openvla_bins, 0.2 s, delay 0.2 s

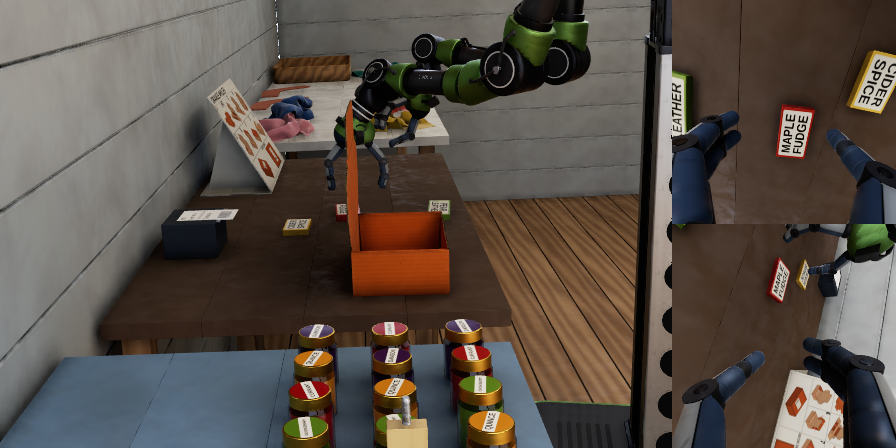R 127 -224 2214, -65 72 -25, -53 -66 -52, 42, tips 0 -30 145, 12 29 147, -12 29 147. L 47 -94 2017, 5 96 26, -100 6 -3, 95, tips 0 56 145, 12 -56 146, -12 -55 147. Base. Camera 1326, -5 -96 -27

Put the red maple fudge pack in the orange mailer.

128 128 128 128 128 128 84 128 128 128 128 128 128 128 128 128 128 128 128 128 128 129 192 128 128 128 128 128 128 128 128 128 128 128 128
